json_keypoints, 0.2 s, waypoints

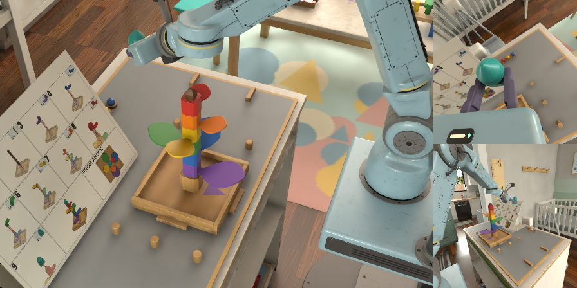R 626 139 293, 78 -30 -56, -38 -92 -4, 32. Base. Camera 116 1039 1036, 25 -66 -71, -93 -37 1
{"arm": {"points": [532.5, 174.3, 359.6, 635.7, 163.0, 293.9, 615.6, 114.5, 291.7]}, "base": [0.0, 0.0, 0.000]}

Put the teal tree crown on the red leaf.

{"arm": {"points": [498.9, 202.2, 384.1, 598.8, 184.3, 319.2, 592.5, 164.8, 318.1]}}
